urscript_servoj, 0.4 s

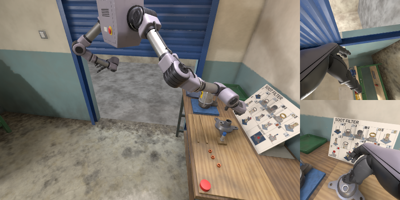R joints -14 55 78 68 -21 32, 440 -626 1020, 36 38 -85, 77 -64 4, 52, tips 15 13 125, 23 80 125, 5 80 125, -11 40 66, -27 38 59. L joints -57 13 115 -43 -111 73, -87 463 1054, -83 26 -49, -21 -96 -16, 96, tips 15 12 123, 26 -105 124, 5 -106 125, -16 -106 122, -40 -102 103. Torso joints 682. Base. Camera -399 -910 1543, 48 69 -54, 83 -56 1
servoj([-0.2403, 0.9631, 1.3590, 1.1871, -0.3643, 0.5574]) # right
rq_move(117) # right
set_thumb([0.015, 0.013, 0.125]) # right
set_index([0.023, 0.080, 0.125]) # right
set_middle([0.005, 0.080, 0.125]) # right
set_ring([-0.011, 0.040, 0.066]) # right
set_little([-0.027, 0.038, 0.059]) # right
servoj([-1.0030, 0.2184, 2.0049, -0.7520, -1.9386, 1.2754]) # left
rq_move(0) # left
set_thumb([0.015, 0.012, 0.123]) # left
set_index([0.026, -0.105, 0.124]) # left
set_middle([0.005, -0.106, 0.125]) # left
set_ring([-0.016, -0.106, 0.122]) # left
set_little([-0.040, -0.102, 0.103]) # left
set_torso([0.682])
set_base([0.000, 0.000, 0.0000])

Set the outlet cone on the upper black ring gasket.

servoj([-0.0892, 0.8679, 1.0860, 1.4509, -0.3770, 0.2534]) # right
rq_move(118) # right
set_ring([-0.012, 0.040, 0.066]) # right
servoj([-1.0029, 0.2168, 2.0037, -0.7540, -1.9378, 1.2748]) # left
set_base([0.000, 0.000, 0.0002])
